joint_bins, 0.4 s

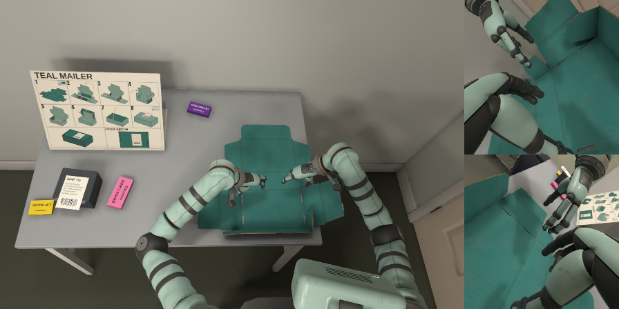R joints 65 29 -21 87 112 -113 1, 553 -63 898, 0 2 -100, 8 100 2, 48, tips 13 -2 104, 12 81 104, 5 36 62. L joints 60 44 -31 102 103 -89 10, 536 89 882, 2 -5 -100, -35 94 -6, 74, tips 13 4 105, 18 -83 106, 4 -83 105. Torso joints 169. Base. Camera 79 243 1974, 47 -8 -88, -3 -100 7

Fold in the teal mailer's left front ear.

129 121 125 121 119 132 123 154 128 128 128 128 128 128 128 128 128 128 128 128 128 128 128 128 237 128 128 128 128 128 128 128 128 128 128 128 128 128
